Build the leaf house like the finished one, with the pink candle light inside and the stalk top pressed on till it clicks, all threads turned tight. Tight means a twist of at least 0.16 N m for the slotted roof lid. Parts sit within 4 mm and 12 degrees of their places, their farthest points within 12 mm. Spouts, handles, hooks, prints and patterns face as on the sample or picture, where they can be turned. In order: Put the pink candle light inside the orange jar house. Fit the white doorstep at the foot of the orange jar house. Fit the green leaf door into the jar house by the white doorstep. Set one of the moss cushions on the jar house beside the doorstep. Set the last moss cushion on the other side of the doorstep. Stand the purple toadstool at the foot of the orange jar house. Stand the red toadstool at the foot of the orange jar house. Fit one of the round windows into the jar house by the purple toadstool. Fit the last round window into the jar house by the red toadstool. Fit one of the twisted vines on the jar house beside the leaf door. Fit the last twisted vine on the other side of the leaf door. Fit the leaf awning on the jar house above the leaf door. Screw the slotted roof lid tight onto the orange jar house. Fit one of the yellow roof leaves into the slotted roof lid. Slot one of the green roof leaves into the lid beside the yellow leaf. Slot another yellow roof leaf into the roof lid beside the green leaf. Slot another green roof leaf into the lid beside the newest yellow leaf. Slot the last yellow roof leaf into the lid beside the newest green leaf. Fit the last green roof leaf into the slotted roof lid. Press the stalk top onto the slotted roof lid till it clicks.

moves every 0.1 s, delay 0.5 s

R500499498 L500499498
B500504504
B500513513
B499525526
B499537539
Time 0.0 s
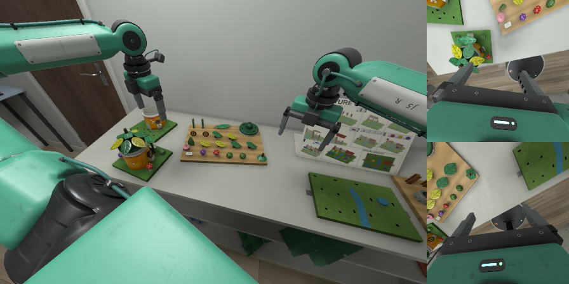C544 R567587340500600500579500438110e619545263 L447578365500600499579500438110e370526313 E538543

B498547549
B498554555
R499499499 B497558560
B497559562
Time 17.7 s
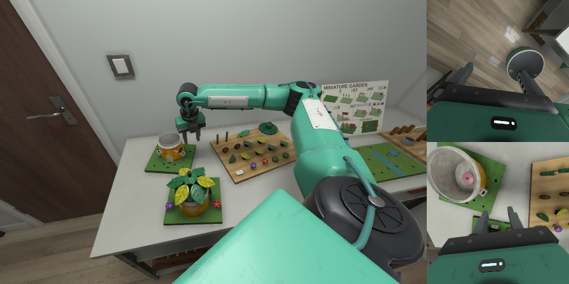C543 R483620375495600507591501541044e578565364 L353578213501600499580500561110e384526125 E462542

R549520480503501501500
R543522483503501501500
R533524487
R522524491501500500500
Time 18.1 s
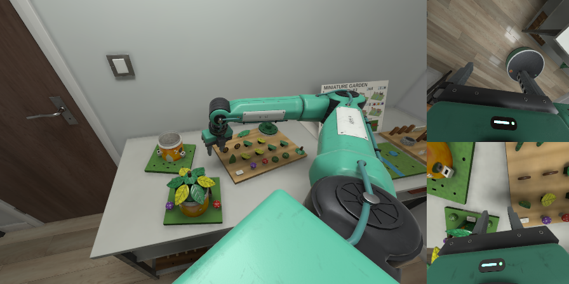C543 R507628365493599513592501540044e604566351 L353578213501600499580500561110e383526125 E462542

R512519495
R505512498
R501506499
hold
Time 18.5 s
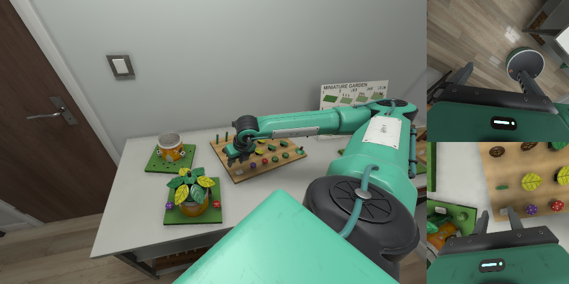C543 R526638358492598517592501539044e620565336 L353578213501600499580500561110e383526125 E462542

hold
hold
hold
R500499500
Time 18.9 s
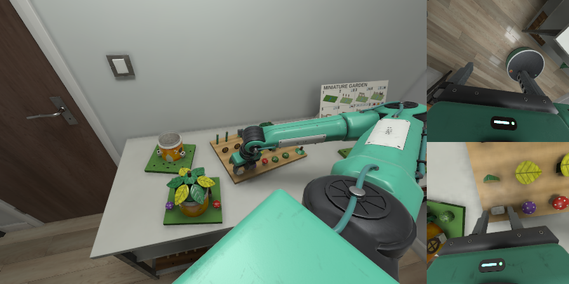C543 R529644357492598517592500539044e622565334 L353578213501600499580500561110e383526125 E462542

R499499500
hold
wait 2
R501504499
R501509499
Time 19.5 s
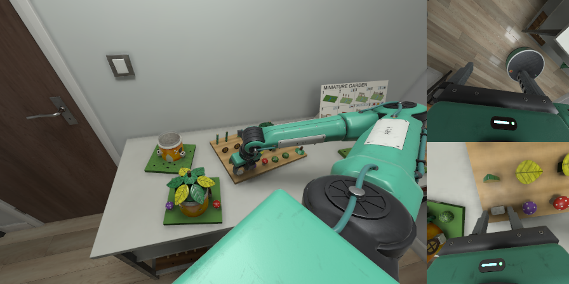C543 R529644357492598517592500539044e622565335 L353578213501600499580500561110e383526125 E462542

R501509499
R500506500
R500503500
hold
hold
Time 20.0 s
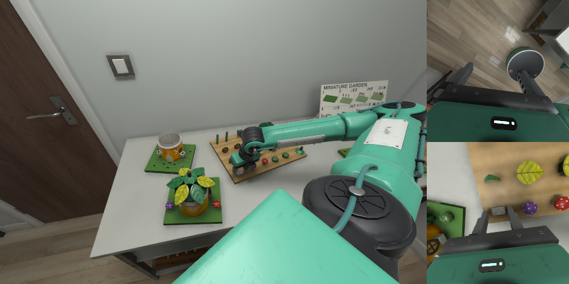C543 R529646357492598517592500539044e621565335 L353578213501600499580500561110e383526125 E462542

R501499499501501500478
hold
R501500499500500500500
hold
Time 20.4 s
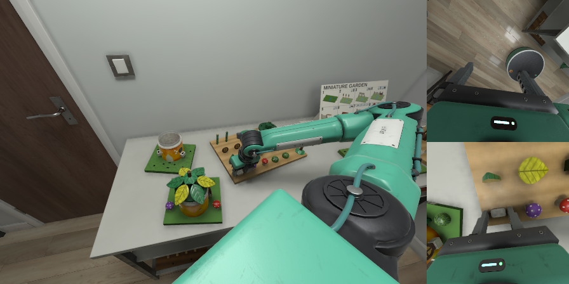C543 R528648357492598517592500539044e621566336 L353578213501600499580500561110e383526125 E462542

hold
hold
R500494500
R500487500
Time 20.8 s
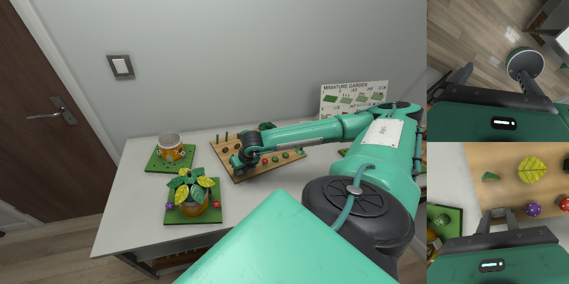C543 R529648357492598518592500538033e621566336 L353578213501600499580500561110e383526125 E462542

R499477500
R495469501
R483465508500501500500
R469466515500502500500
R455478520500503500500e460503539
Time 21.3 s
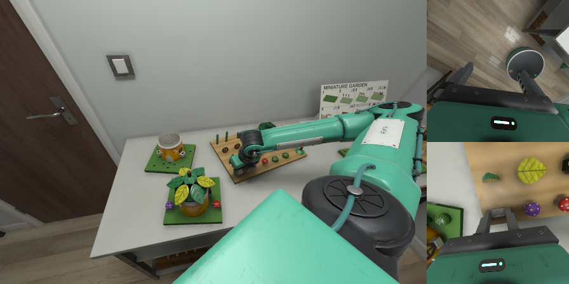C543 R529646357492598518592500538033e621565335 L353578213501600499580500561110e383526125 E462542

R446491522500503500500e448502544
R443497519500505500500e444503541
R443497515501507500500e441503536
R441497510501508501500
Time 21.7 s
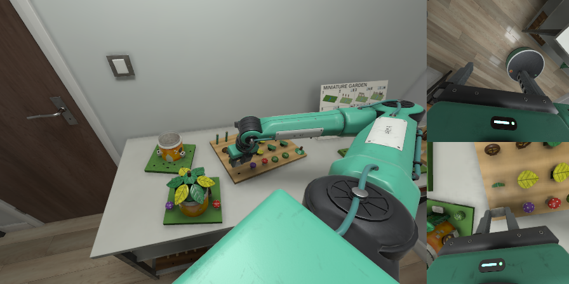C543 R523633360493598518593500537033e620565337 L353578213501600499580500561110e383526126 E462542

R441497506501510501500
R441497501500511501500
R440498497500512500500
R441498492501514500500
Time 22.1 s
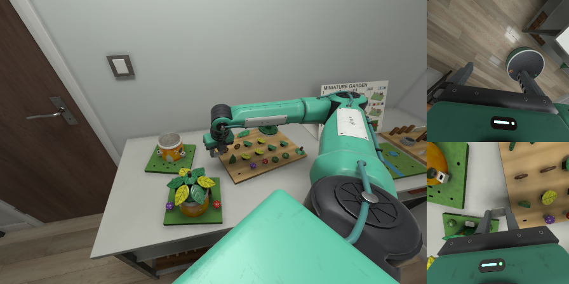C543 R500629368494598518595500531033e599567354 L353579213501600499580500561110e383527125 E462542

R443500488501515501500
R453512488500513501500
R465525491500509501500e458511498
R481530495501505501500
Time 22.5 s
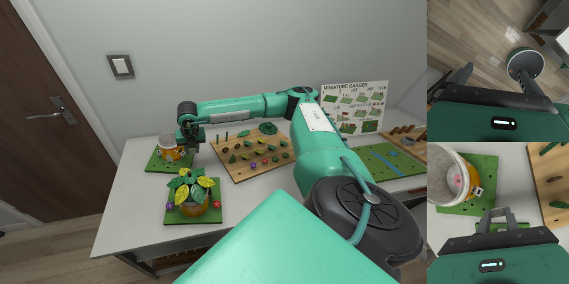C543 R470628371498598518599500513033e564568368 L353578213501600499580500561110e384526125 E462542

R493528498500502501500
R500522499500501500500
R502513500
R502505500
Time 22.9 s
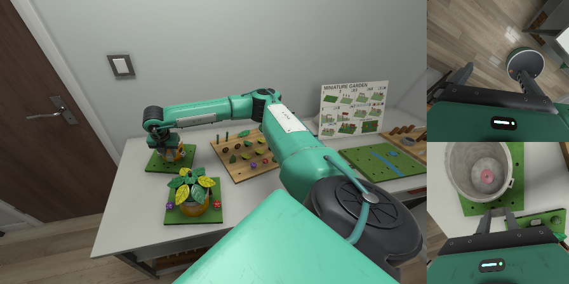C543 R449634366501598519600500494033e540572369 L354579213501600499580500561110e384526125 E462542

hold
hold
hold
hold
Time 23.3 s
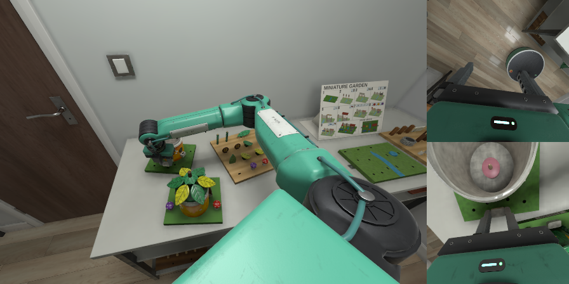C543 R446643366502598519600500491033e537576368 L354579213501600499580500561110e384526125 E462542

hold
R502499500
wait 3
R502500500
R502501500501500500500
R501502500
R501502500501500500500
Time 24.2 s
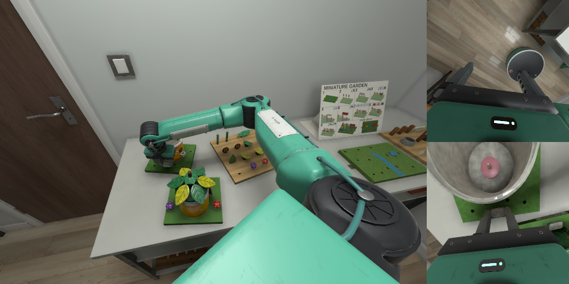C543 R447644366502598519600500491033e537577368 L354579213501600499580500561110e384526125 E462542

R501502500
R501503499
R501503500
R501503500
R501504500
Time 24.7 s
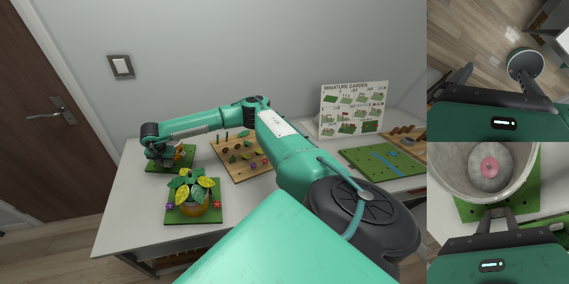C543 R447644366502598520600500491033e537577368 L354579213501600499580500561110e384526125 E462542

R501505500
R501505500
R501505500
R501504500
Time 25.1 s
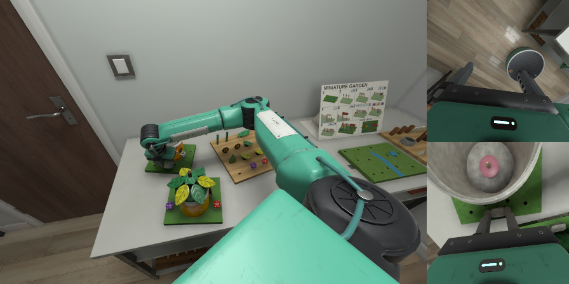C543 R447646366502598521600500491033e537578368 L354579213501600499580500561110e384526125 E462542

hold
R502502500
R502500500
R502499500
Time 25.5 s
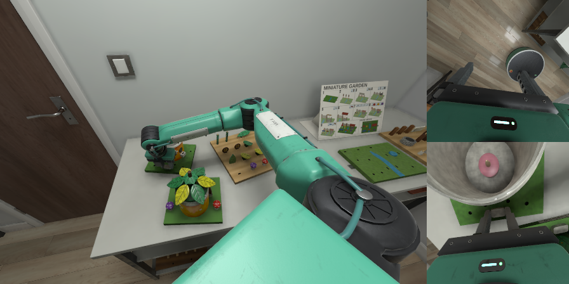C543 R446648366502598521600500491033e537578368 L354579213501600499580500561110e384526125 E462542

hold
hold
R501499500500500500510
R501499500500500500508
hold
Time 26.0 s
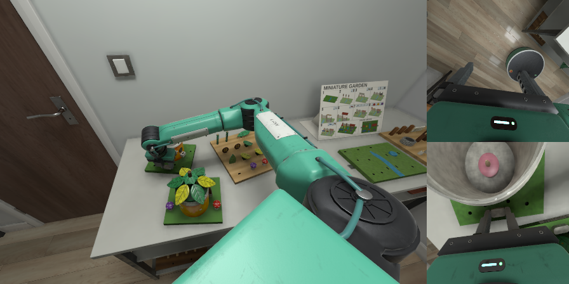C543 R447648366502598521600500491033e537579368 L354579213501600499580500561110e384526125 E462542

hold
hold
hold
R502492500
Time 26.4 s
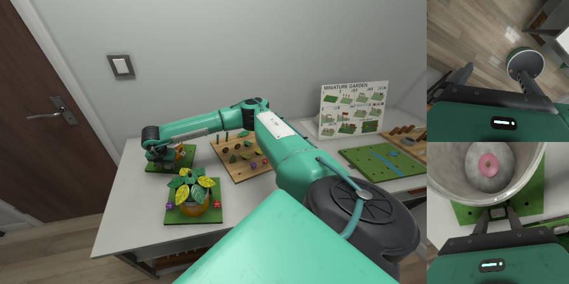C543 R447648366502598521600500491041e537579368 L354579213501600499580500561110e384526125 E462542

R506485500499500501500
R518482502497497501500
R533483504494494500500
R546484505491492500500
R554485505490490500500
R557486506489489500500
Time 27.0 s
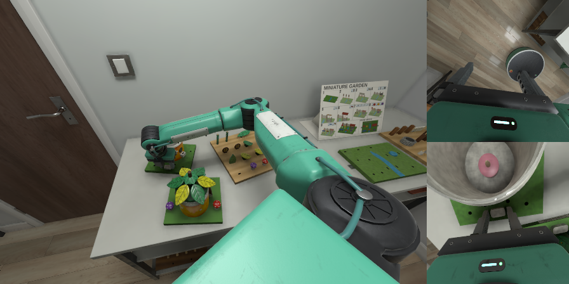C543 R447646366502598520600500492041e538577368 L354579213501600499580500561110e384526125 E462542

R558487506488490499500
R558488506489490498500
R558488505489489498500
R558488506489489497500
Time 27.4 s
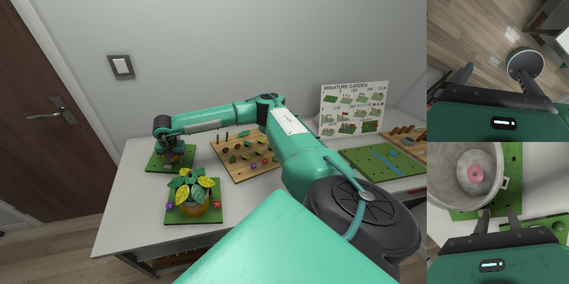C543 R462639367499599511600500501041e559573368 L354579213501600499580500561110e384526125 E462542

R556490505489490497500
R552492505490491497500
R547494505492492496500
R539498504493493497500
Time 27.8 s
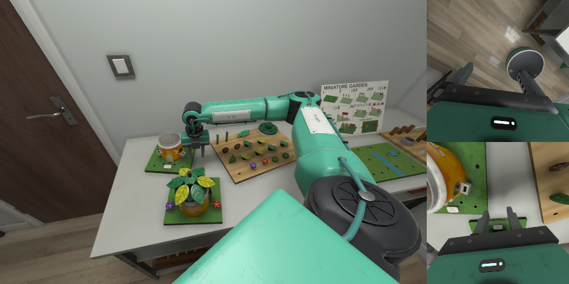C543 R488633370500600494598501518041e583570362 L353578213501600499580500561110e384526125 E462542

R531501503494494498500
R518505501497497498500
R507507500
hold
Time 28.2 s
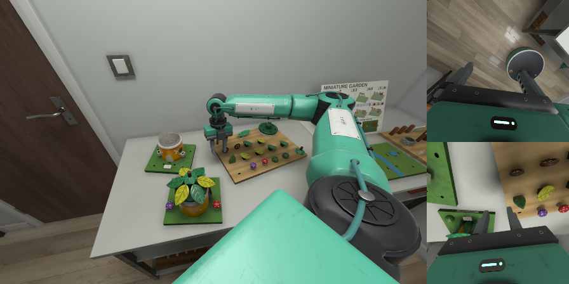C543 R511629372506598479595501532041e598568355 L353578213501600499580500561110e383526125 E462542

R500501500
hold
R501499499500499500500
R501499499
